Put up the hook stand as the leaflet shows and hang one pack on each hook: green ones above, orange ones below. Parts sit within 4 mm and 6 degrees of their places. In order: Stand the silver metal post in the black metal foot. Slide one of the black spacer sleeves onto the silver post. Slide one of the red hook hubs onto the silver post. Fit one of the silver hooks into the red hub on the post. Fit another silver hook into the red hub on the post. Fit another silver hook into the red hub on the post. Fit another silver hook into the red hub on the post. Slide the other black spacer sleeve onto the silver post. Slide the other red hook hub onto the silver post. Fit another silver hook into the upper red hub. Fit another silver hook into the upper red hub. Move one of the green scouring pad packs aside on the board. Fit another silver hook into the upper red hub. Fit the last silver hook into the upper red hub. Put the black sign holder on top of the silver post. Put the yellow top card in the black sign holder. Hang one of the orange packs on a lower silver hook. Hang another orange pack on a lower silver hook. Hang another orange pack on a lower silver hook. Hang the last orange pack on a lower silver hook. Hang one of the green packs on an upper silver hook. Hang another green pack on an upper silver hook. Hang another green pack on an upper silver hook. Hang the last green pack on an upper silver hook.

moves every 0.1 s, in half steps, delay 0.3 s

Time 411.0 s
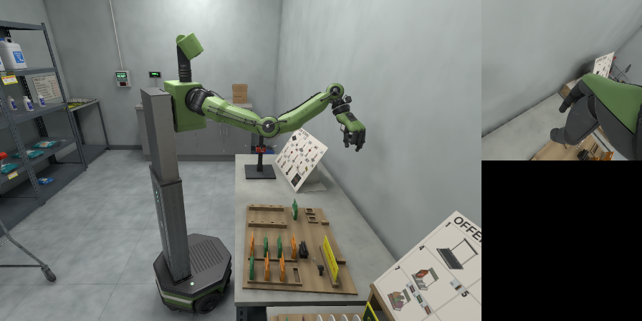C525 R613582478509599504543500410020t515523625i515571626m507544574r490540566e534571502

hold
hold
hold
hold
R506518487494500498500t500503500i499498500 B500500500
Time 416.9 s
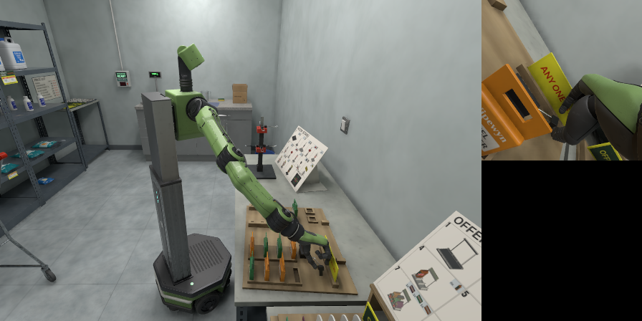C525 R574666407527589464596477517016t515525624i515568626m507544574r490540566e493595465

hold
hold
Rt500502500i500496499
Rt500504500i500494499
Rt500504500i500494500
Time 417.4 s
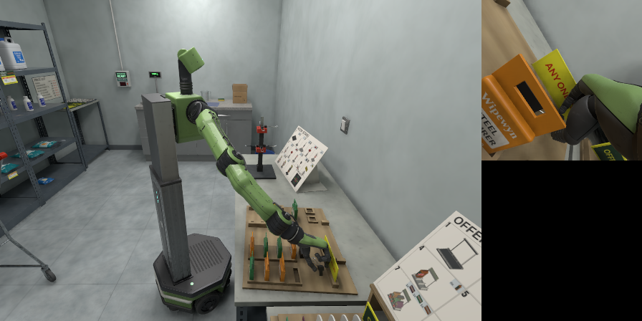C525 R574667407527589464596477517016t515525624i515568626m507544574r490540566e493596465

Rt500504500
Rt500504500i500496500
Ri500495500
Rt500499500i500498500
Rt501504499i501494498
Rt501510497i502490496m500500497r500500497
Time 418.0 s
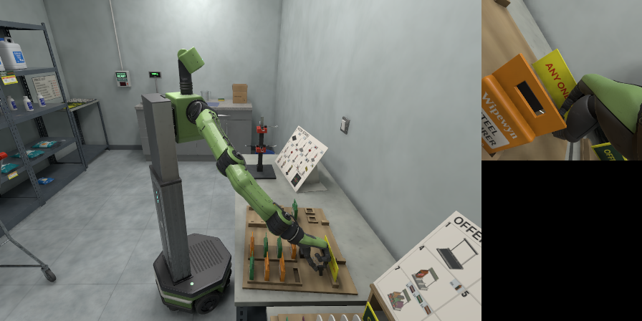C525 R574667407527589464596477517008t515530624i515562626m507544574r490540566e493596465

Rt501515495i502487495
Ri502489496m500500497r500500497
Ri502488496m500500497r500500497
R500490500502500501500m500500497
R500480497505498504500t502513496m500500497r500500497
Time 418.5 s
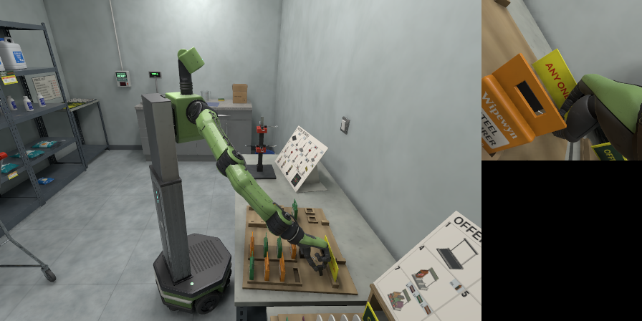C525 R574667407527589464596477517006t515531624i516559625m507544572r490540564e493596465

R500462497509494505500m500500497r500500497
R500448497510492506500
R501448498509492505500m500500497r500501497
R500462500507494504500
R500480500m500500497
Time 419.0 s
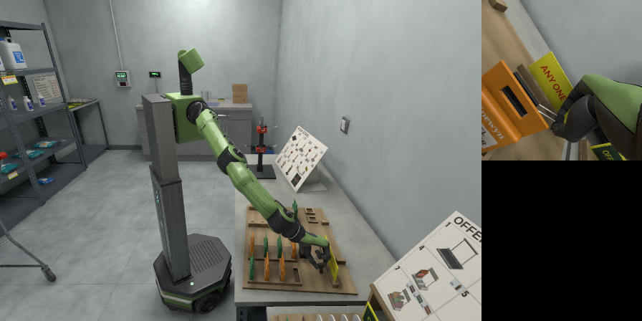C525 R574663407526591468596479518005t515531624i516559625m507544568r490540559e494592464

Rm500501498r500501499
hold
hold
R499496502
R499484502e500484500
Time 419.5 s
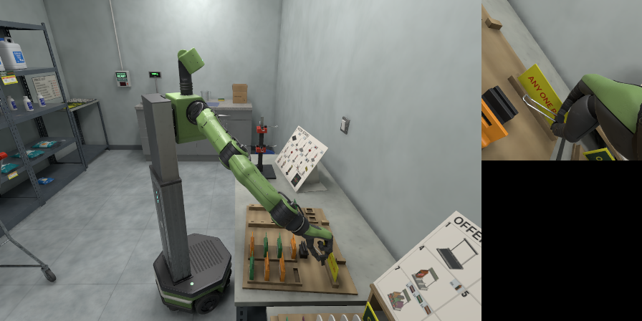C525 R574655407525593474596481521006t515531624i516559625m507545563r490542556e496587463

R499470502e500470500
R499462502e500462500
R499464502e500466500
R499480502
R500494500
hold
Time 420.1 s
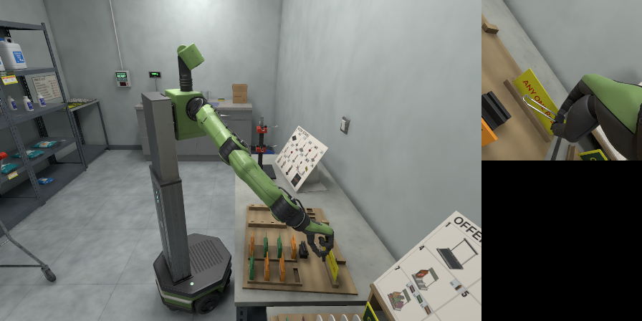C525 R574649407525593474596481521006t515531624i516559625m507545563r490542556e496582463

hold
hold
R500494503500498500500
R504478511506494502500
R508462522512488505500
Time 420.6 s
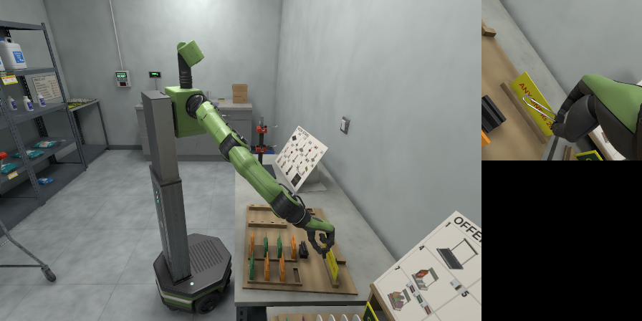C525 R574647407525593474596481521006t515531624i516559625m507545563r490542556e496579463

R516454537513484506500
R524460552513482506500
R540488567507482501500
R551518576500484497500
R557526582495486493500
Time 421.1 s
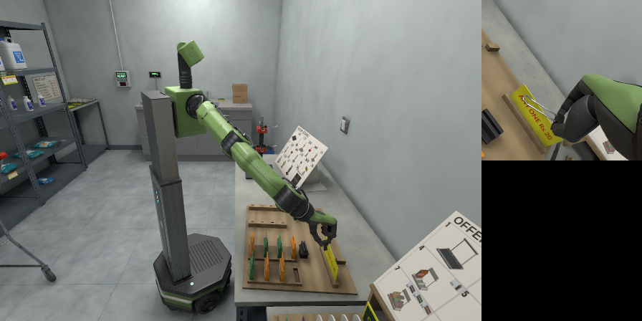C525 R576640411524595482594482527006t515531624i516559625m507545563r490542556e499576464

R553524583495486491500
R547518587495486491500
R543514588494486492500
R541510592494486492500
R537506593495486491500
